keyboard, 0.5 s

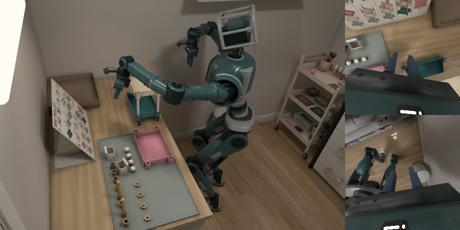R 167 826 1629, -1 100 0, -25 0 97, 34. L -244 814 1198, -30 95 5, 10 -2 99, 28. Base. Camera 1049, 4 61 79, 100 -7 0

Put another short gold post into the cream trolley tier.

L> a46 f47 s103 q11 j1
